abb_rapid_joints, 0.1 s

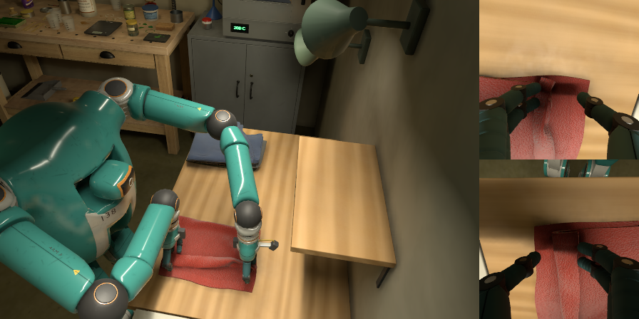R joints 77 27 -80 114 71 -90 -3, 300 -2 841, 2 -6 -100, -25 97 -6, 50, tips 0 -34 146, 12 33 147, -12 33 147. L joints 86 31 -85 73 -95 70 -17, 528 47 838, 7 -5 -100, 22 -97 7, 50, tips 0 34 146, 12 -33 147, -12 -34 147. Torso joints 486. Base. Camera 682 -506 1783, -25 71 -66, 93 35 3
T_ROB_R: MoveAbsJ [77.5,27.3,-79.8,113.8,71.2,-90.3,-2.6], vmax, fine, tool0;
T_ROB_R: g_MoveTo 50.0;
T_ROB_R: Set_thumb [0.0,-34.0,145.6];
T_ROB_R: Set_index [11.5,33.0,146.8];
T_ROB_R: Set_middle [-11.5,33.2,147.0];
T_ROB_L: MoveAbsJ [85.7,31.2,-84.6,73.1,-94.5,70.0,-16.9], vmax, fine, tool0;
T_ROB_L: g_MoveTo 49.8;
T_ROB_L: Set_thumb [0.0,33.6,145.8];
T_ROB_L: Set_index [11.5,-32.6,146.7];
T_ROB_L: Set_middle [-11.5,-34.1,146.8];
Set_torso [486.3];
Set_base [0.0,0.0,0.0];

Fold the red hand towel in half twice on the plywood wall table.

T_ROB_R: MoveAbsJ [78.5,25.3,-80.0,110.9,71.6,-90.9,-3.7], vmax, fine, tool0;
T_ROB_R: g_MoveTo 50.3;
T_ROB_R: Set_thumb [0.0,-33.7,145.7];
T_ROB_R: Set_index [11.5,33.3,146.8];
T_ROB_R: Set_middle [-11.5,33.5,147.0];
T_ROB_L: MoveAbsJ [85.3,30.8,-83.8,71.8,-93.4,69.7,-18.3], vmax, fine, tool0;
T_ROB_L: g_MoveTo 49.7;
T_ROB_L: Set_thumb [0.0,33.9,145.8];
T_ROB_L: Set_index [11.5,-32.8,146.7];
T_ROB_L: Set_middle [-11.5,-32.9,147.1];
Set_base [-0.2,0.0,0.0];
